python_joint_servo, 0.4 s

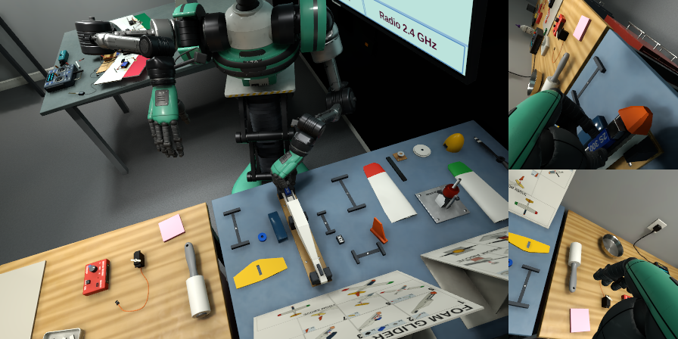R joints 130 56 -103 117 -97 78 -118, 471 -164 333, 0 0 -100, 100 0 0, 96, tips 15 -12 123, 21 106 124, 4 106 125, -13 107 122, -28 104 102. L joints 20 19 -18 114 39 -82 -47, 484 100 80, 33 11 -94, -32 95 0, 5, tips 15 -33 124, 15 -60 125, 7 -45 63, -10 -42 56, -22 -42 51. Torso joints 313. Base. Camera 984 132 861, -59 -14 -79, -5 99 -14
right.servo_j([2.261, 0.980, -1.799, 2.043, -1.688, 1.361, -2.064])
right.gripper.move(0.096)
right.move_thumb(0.015, -0.012, 0.123)
right.move_index(0.021, 0.106, 0.124)
right.move_middle(0.004, 0.106, 0.125)
right.move_ring(-0.013, 0.107, 0.122)
right.move_little(-0.028, 0.104, 0.102)
left.servo_j([0.357, 0.333, -0.319, 1.991, 0.680, -1.432, -0.822])
left.gripper.move(0.005)
left.move_thumb(0.015, -0.033, 0.124)
left.move_index(0.015, -0.060, 0.125)
left.move_middle(0.007, -0.045, 0.063)
left.move_ring(-0.010, -0.042, 0.056)
left.move_little(-0.022, -0.042, 0.051)
torso.move(0.313)
base.move(0.000, 0.000, 0.000)

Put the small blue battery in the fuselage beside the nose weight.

left.servo_j([0.342, 0.335, -0.300, 1.986, 0.705, -1.414, -0.834])
left.gripper.move(0.000)
left.move_thumb(0.016, -0.041, 0.122)
left.move_index(0.016, -0.053, 0.123)
left.move_middle(0.007, -0.046, 0.063)
left.move_ring(-0.011, -0.042, 0.056)
